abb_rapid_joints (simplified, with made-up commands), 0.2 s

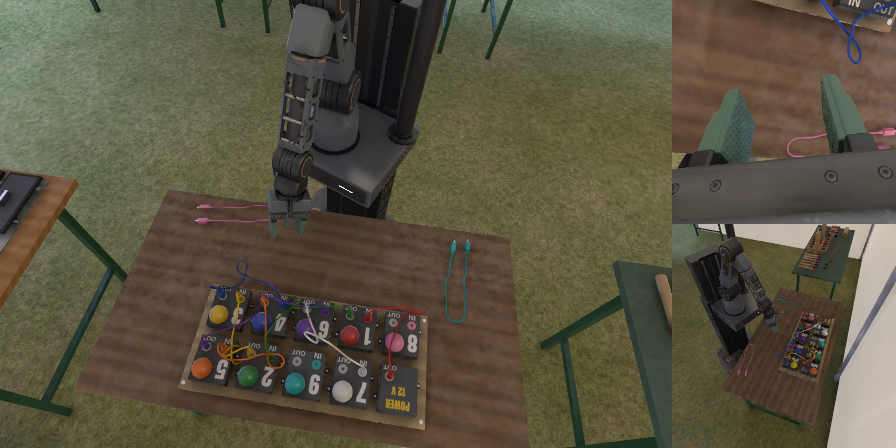R joints -13 11 143 8 4 -42, 399 82 206, 36 10 -93, 70 -69 20, 56. Torso joints 563. Base. Camera 785 444 1058, -46 -27 -84, -54 84 3
MoveAbsJ [-13.2,11.4,142.5,8.4,4.0,-42.2], v10, fine, tool0;
g_MoveTo 55.9;
Set_torso [562.9];
Set_base [0.0,0.0,0.0];

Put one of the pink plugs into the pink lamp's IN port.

MoveAbsJ [-11.5,11.0,142.5,1.5,5.7,-39.0], v150, fine, tool0;
